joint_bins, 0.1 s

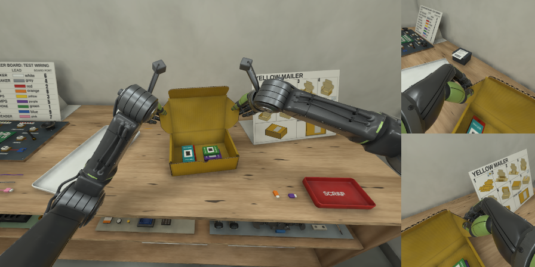R joints 93 44 -82 105 45 -74 124, 617 -153 193, 49 49 -72, 71 -70 1, 0, tips 16 40 124, 22 53 125, 3 51 124, -12 49 121, -27 50 109. L joints 57 15 -34 109 6 -108 100, 590 115 195, 57 -41 -71, -58 -81 0, 0, tips 16 -40 124, 20 -53 125, 5 -51 124, -12 -48 121, -28 -49 109. Torso joints 304. Base. Head -2 39. Camera 107 -4 484, 78 -3 -63, -4 -100 0

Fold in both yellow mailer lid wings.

128 121 128 128 123 114 141 1 128 128 128 128 128 128 128 128 128 128 128 128 128 128 128 130 121 123 124 117 121 137 0 128 128 128 128 128 128 128 128 128 128 128 128 128 128 128 128 128 128 128 128 128
